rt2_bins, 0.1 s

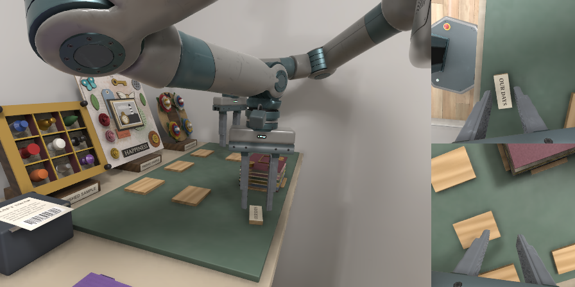R 616 -280 85, 0 0 -100, 31 95 0, 50. L 365 60 45, 0 0 -100, 91 40 0, 41. Base. Camera 173 570 295, 49 -84 -22, -86 -51 3

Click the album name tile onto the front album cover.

0 128 128 128 128 128 128 155 128 128 125 128 128 128 172 128 128 128
